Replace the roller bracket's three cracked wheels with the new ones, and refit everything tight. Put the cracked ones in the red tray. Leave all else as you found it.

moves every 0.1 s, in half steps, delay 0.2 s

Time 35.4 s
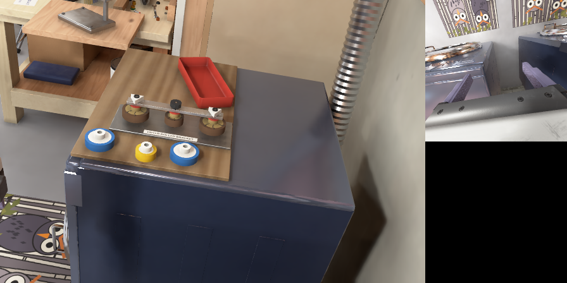C537 R422671391500600500502500600110e341632356

hold
R500494500
R500482500e500482500
R500464500e500464500
R500448500e500450500
R500444500e502450502
R500448500e502452502
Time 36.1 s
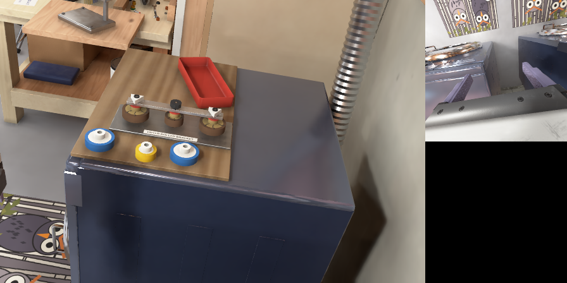C537 R422666391500600500502500600110e341628356

R500456500e500456500
R500468500e498460498
R500484500e498474498
Re500492498
hold
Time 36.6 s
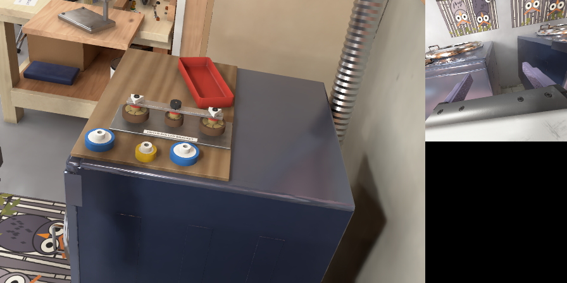C537 R422655391500600500502500600110e341617356

hold
hold
hold
Re506516495
Re511530489
hold
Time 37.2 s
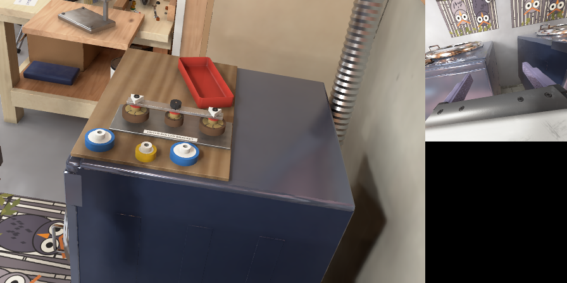C537 R422655391500600500502500600110e341616356

hold
hold
hold
B501502500
B502505500
B504510499
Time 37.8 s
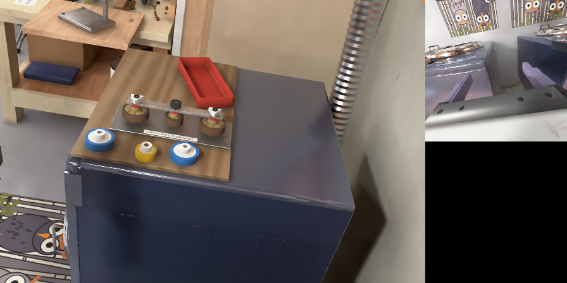C537 R422655392500600500502500600110e342619354

B505513499
B507517499
B508520499
B509523499
B510526499
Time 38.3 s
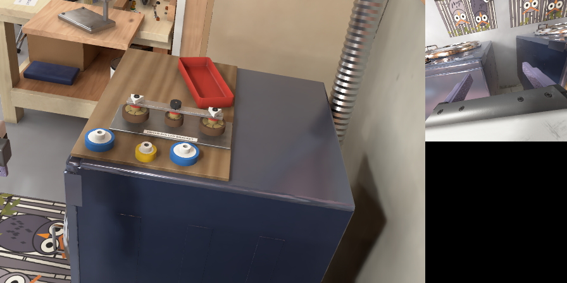C537 R425655397500600500502500600110e344619359

B512529498
B513533498
B514535498
B515538498
B516539497
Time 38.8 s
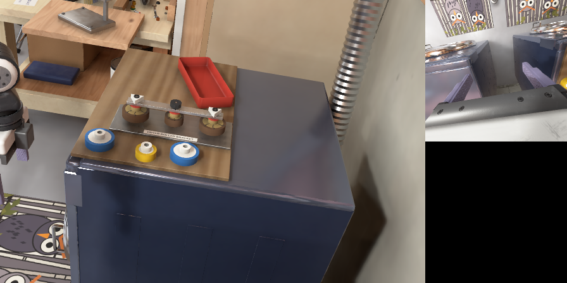C537 R431655410500600500503500600110e350619372

B517542497
B518543498
B518545498
B518546498
B519548497
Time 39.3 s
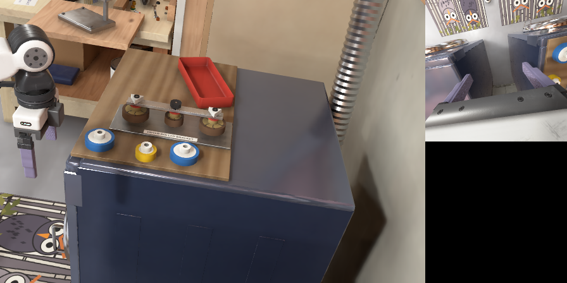C537 R439655429500600500504500600110e358619391

B520548497
B520549497
B519549497
B519549497
B519548497
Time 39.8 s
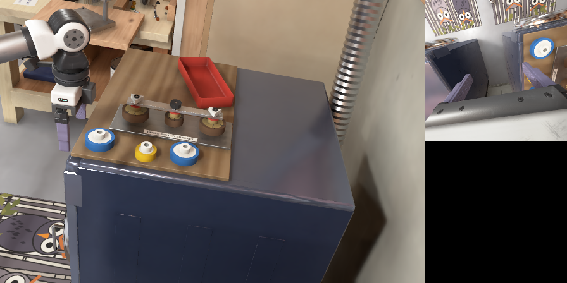C537 R450655452500600500505500600110e368619414

B520548498
B519547497
B519546497
B518544497
B517543498
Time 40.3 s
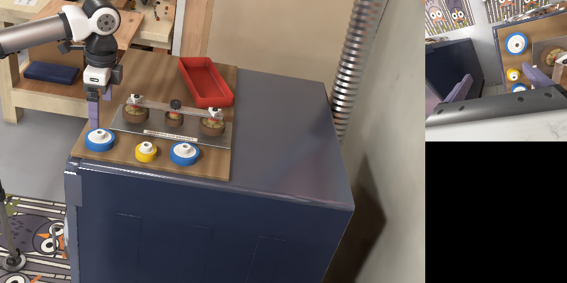C537 R460655474500600500506500600110e378619437

B516541498
B515539498
B515536498
B514533498
B512530498
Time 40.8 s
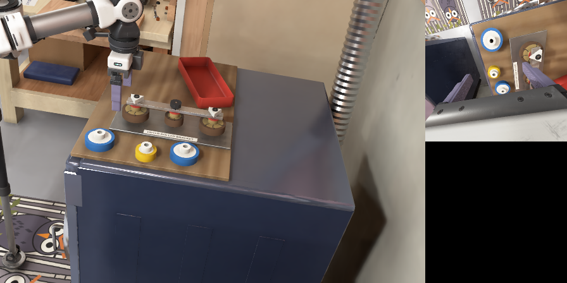C537 R469655493500600500506500600110e387619457

B511528498
B510525499
B509522499
B507518499
B506514499
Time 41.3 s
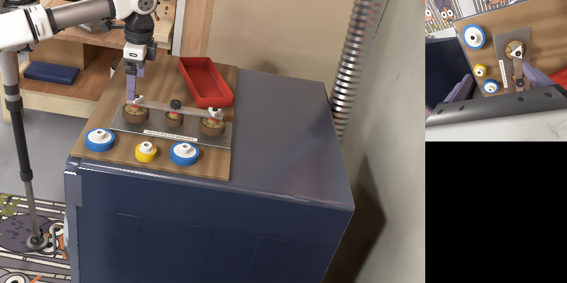C537 R475655506500600500507500600110e393619472

B504511499
B503507500
B501504500
hold
hold
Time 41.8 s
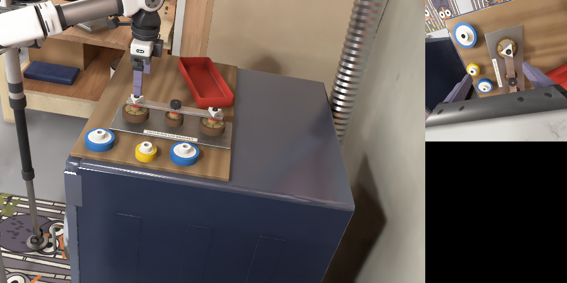C537 R478655511500600500507500600110e396619478

hold
hold
R510500504500538500460
R520500507500576500460
R528500509500598500460e522480511
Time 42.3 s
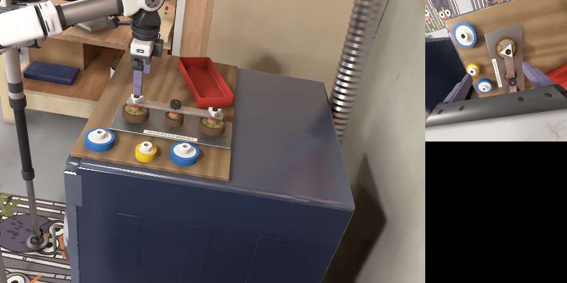C537 R478655511500600500508500600110e396619478

R528500509500602500500e524486509
R526502509500604500460e528502503
R524502509500604500460e522494507
R524504511500604500463e520488511
R526502509500604500500e520490509
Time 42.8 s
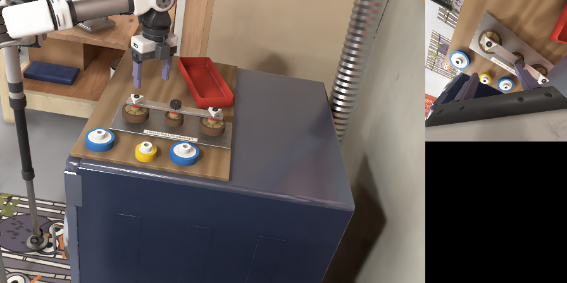C537 R484655513500600500581500559072e401615481

R524502509500604498500e522496507
R522504507500604498500e522504503
R522504507500604500500e520500505
R522504507500604500500e524506503
R520504509500604500500e522502505
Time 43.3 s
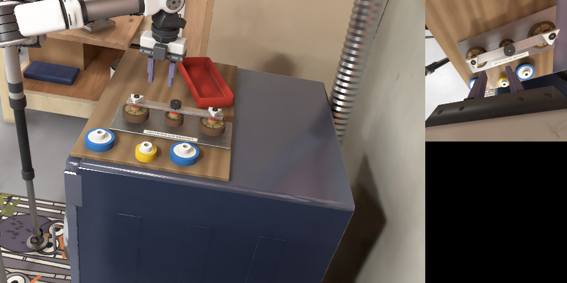C537 R490656516500600500596500473042e406614483

R520506507500604500500e522510503
R520506507500604500500e516496506
R518508507500604500500e518506503
R518506507500606500500e516500504
R516506506500604500500e518506503
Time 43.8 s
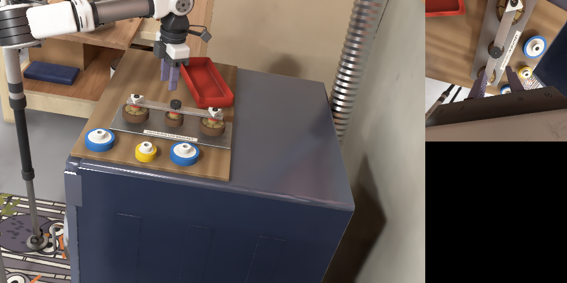C537 R495657517500600500539500408042e412615484

R516506506498604500500e516502504
R516508506498604500500e514502504
R516508504500604500500e516506504
R514508504500604500500e512500504
R512508504500604500500e514510500
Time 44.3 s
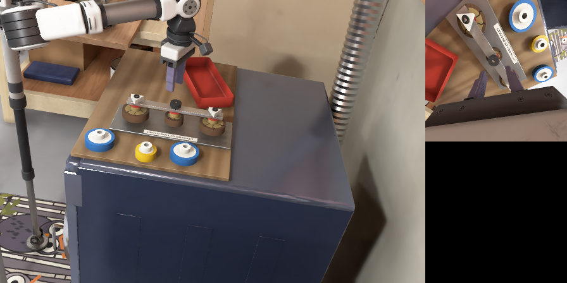C537 R500659519500600500452500412042e416615485

R514508504500604500500e512504502
R514510504500604500500e510500504
R512510504500606500500e510504502
R510510504500606500500e508498504
R510510504500598500500e510500504
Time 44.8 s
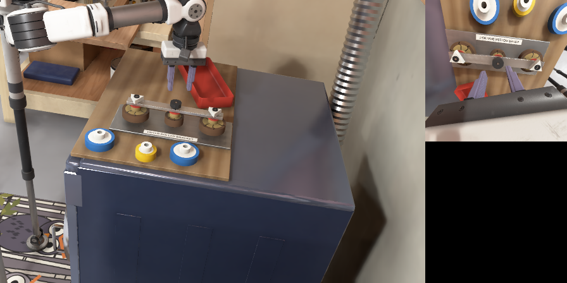C537 R503661520500600500401500483042e419616486

R506510502500564500500e508510498
R502510500e506522492
R500508498500504500500e502518494
R500506500
hold
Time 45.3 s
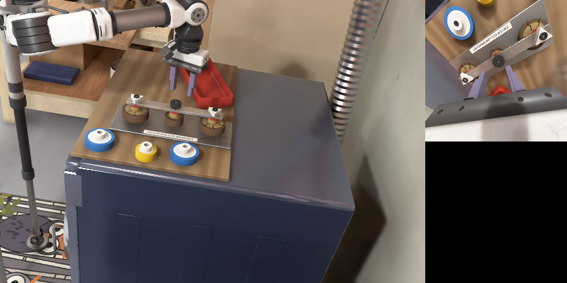C537 R504664521500600500408500539042e421618485

hold
hold
R494514498
R486528496500502500500
R484540494
R488542496
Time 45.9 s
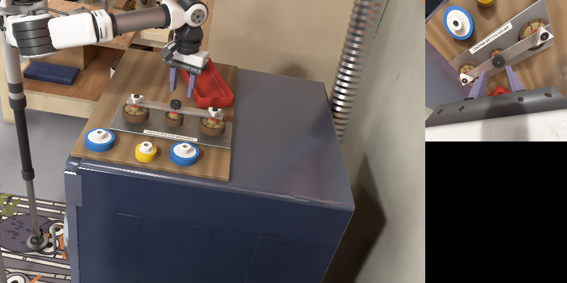C537 R504665521500600500408500538042e421619485

R494536498
R498526498
R500514500
hold
hold
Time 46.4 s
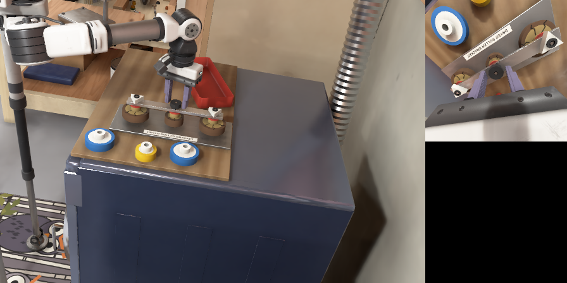C537 R502674519500600500408500539042e419623482

R500500500500500500460
R500500500500500500460
R500500500500500500460
R500500500500500500463
hold
hold
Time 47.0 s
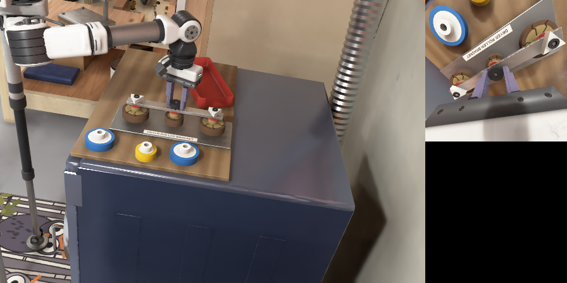C537 R502675520500600500408500539030e419623482

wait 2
R500500500500472500500
R500500500500442500500
R500500500500410500500
R500500500500392500500
R500500500500382500500e506532492
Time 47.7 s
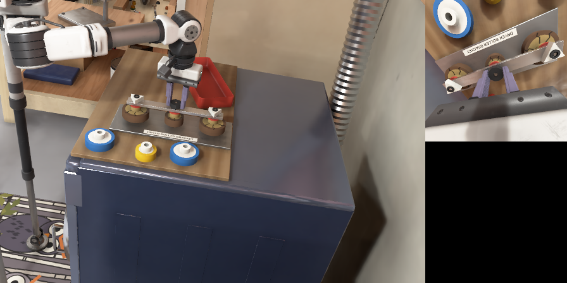C537 R501675520500600500401500516030e419625482

R500500498500380500500
R502500498500380500500
R502500498500382498500e502510498
R502500498500382500500e498498500
R502500498500380500500
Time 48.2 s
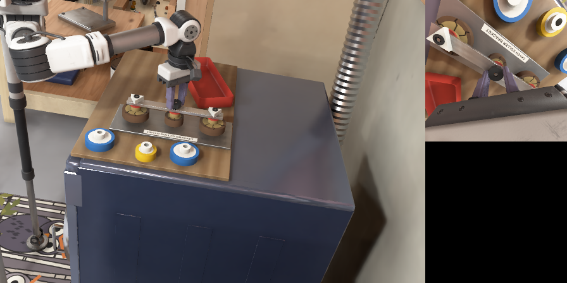C537 R501675519500600500435500424030e420631480

R504500500500380500500e500508498
R504500500500380500500e500492502
R504500500500382500500
R504500500500382500500
R504500502500380500500e498496500
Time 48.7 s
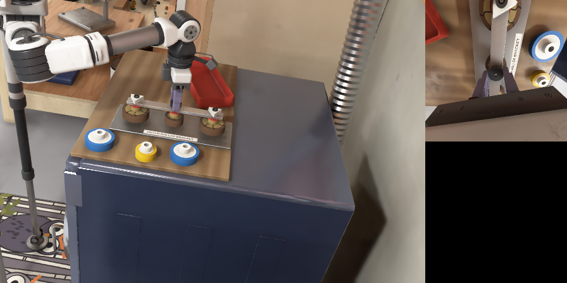C537 R501675519500600500531500405030e420632480

R504500502500380500500
R504500502500380500500
R504500502500380500500e500500500
R504500504500380500500e496486502
R502500504500382500500
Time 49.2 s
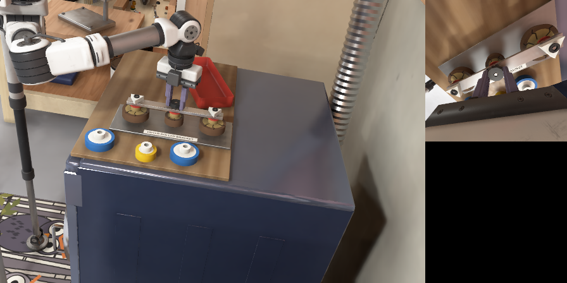C537 R501675519500600500597500478030e421633480

R502500504500380500500e504508500
R502498504500380500500e500492502
R502498504500380500500
R500498504500382500500
R500496504500380500500
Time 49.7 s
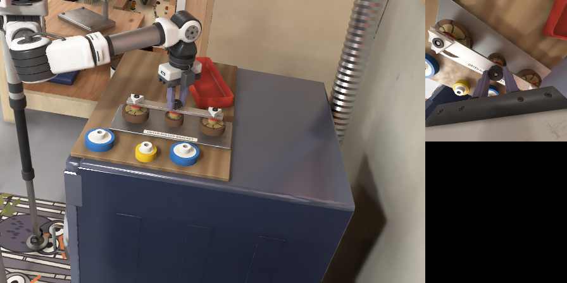C537 R502675519500600500569500572030e421632481

R500496504500384500500
R500494504500404500500
R500494502500430500500
R500494502500462500500
R500494502500484500500
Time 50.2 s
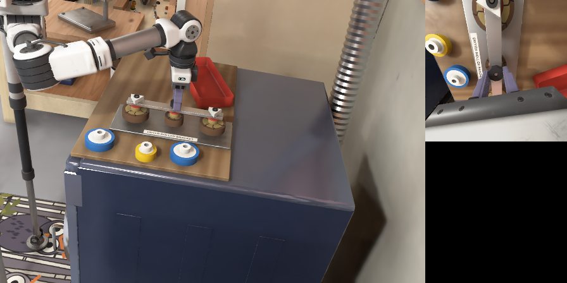C537 R502675519500600500484500599030e422636480

hold
hold
R500500500
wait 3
R500500500500500500510
R500500500500500500509
hold
hold
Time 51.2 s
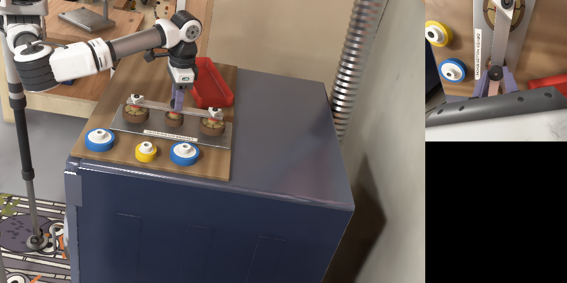C537 R502674519500600500472500596030e422637480

hold
hold
R500500500500502500500
R498500500500528500500
R498500500500560500500
R498500500500592500500e482452503
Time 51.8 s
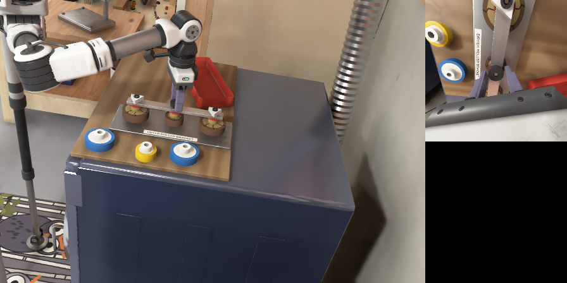C537 R502674519500600500474500597039e422637480

R500500500500612500500
R498498500500622500500e484448507
R500500500500624500500e492472506
R500498500500624500500
R500500500500624500500
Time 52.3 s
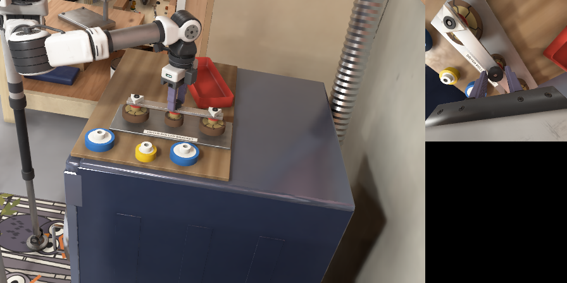C537 R501675519500600500557500582039e420628481

R500498500500624498500
R500500500500624498500
R500500500500624500500e498486504
R500500500502624500500e502510496
R502500500500624500500e502512496
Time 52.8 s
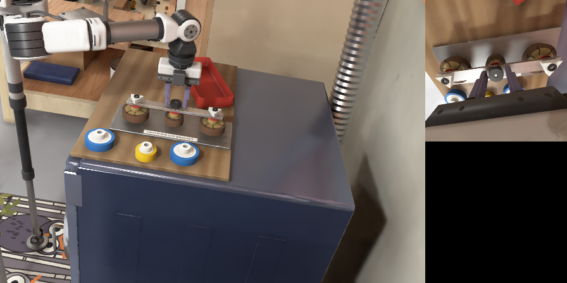C537 R501674519500600500599500489039e418620483

R500500500500624500500
R500500502500624500500e500500500
R500500500500624500500
R500502500500624500500e502510496
R500500498500624500500e500502500
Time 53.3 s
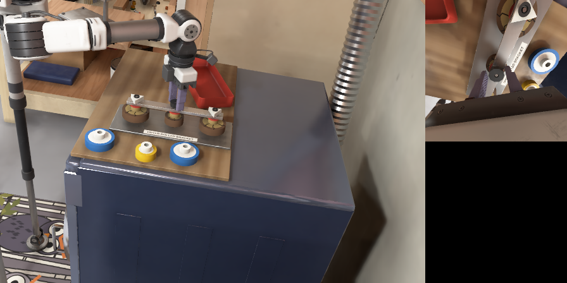C537 R501674519500600500538500407039e418620483

R500500500500624500500e500506498
R500498500500624500500e500502500
R500498502500624500500
R500500500500624500500e500500500
R500500500500626500500e500498500
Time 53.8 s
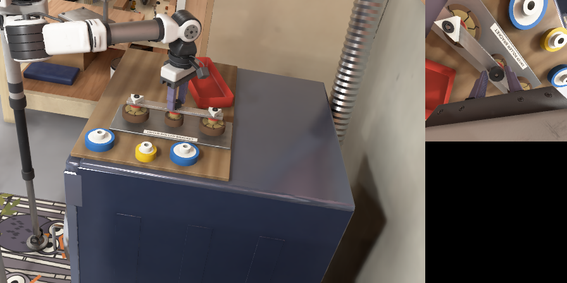C537 R502674519500600500437500422039e418621483

R500502500500624500500e502510496
R500500500500624500500e502502500
R500500500500622500500
R500500500500604500500
R500500500500578500462
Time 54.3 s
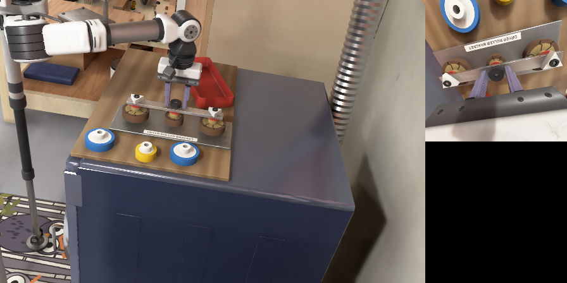C537 R502674519500600500402500519039e418621483

R500500500500546500500
hold
hold
hold
hold
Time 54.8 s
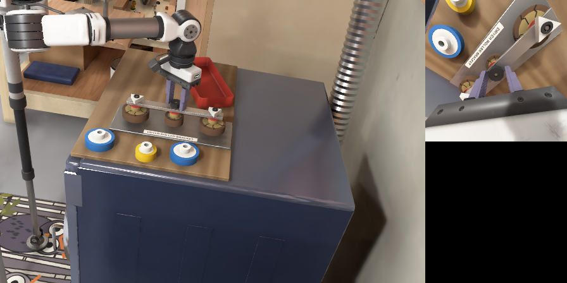C537 R502674519500600500422500562034e417617485

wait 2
R500500500500472500500
R500500500500442500500
R500500500500408500500e506534488
R500500500500390500500
R500500500500378500500
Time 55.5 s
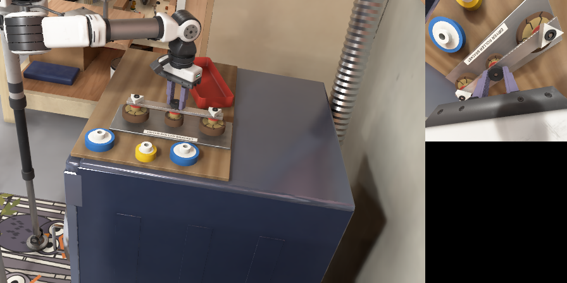C537 R502674519500600500411500547030e418618484

R500500500500376500500
R500500500500374500500
R502500500500376500500
R502500500500376500500
R502500500500376500500e510536494
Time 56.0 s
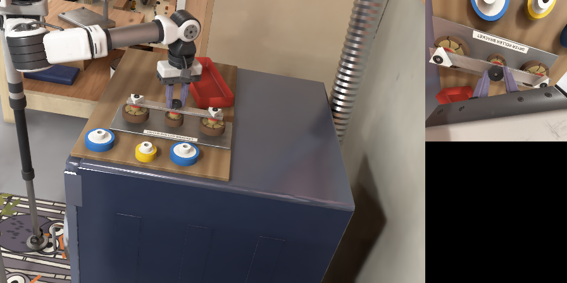C537 R501674519500600500414500449030e419627481

R502500500500374500500e502510498
R502500500500374500500
R502500500500374500500e502502500
R504500500500376500500e502496502
R504500502500376498500e498488502
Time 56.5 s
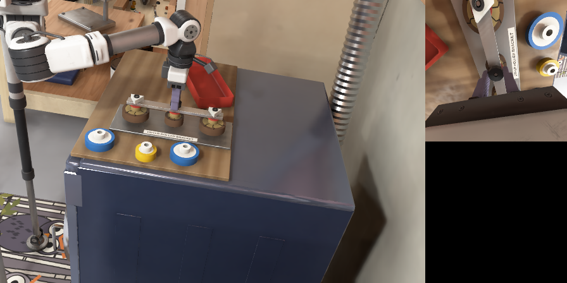C537 R501674519500600500504500400030e420631480

R504500502500376498500
R502500502500374500500e502502500
R502500502500374498500e500494502
R502500502500374498500
R502500504500374500500e504506500
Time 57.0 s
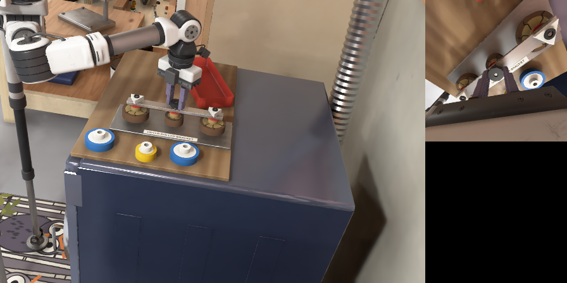C537 R501674519500600500590500456030e421632480

R502500504500374500500e498496500
R500500504500374498500
R500498504500376500500e502504500
R500498504500376500500e498490502
R500496504502374500500
